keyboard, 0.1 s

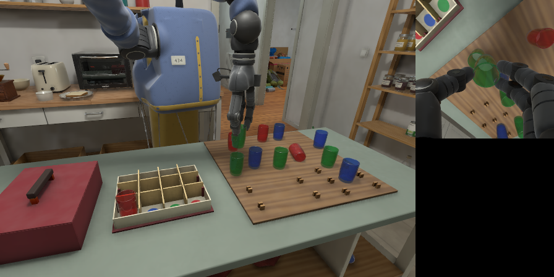R 97 240 614, 1 100 -1, 42 0 91, 33, tips 0 -28 176, 15 28 178, -15 27 178. Base. Camera 404, 0 42 91, 100 -1 0

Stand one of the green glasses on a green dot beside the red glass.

> a21 s10 x15
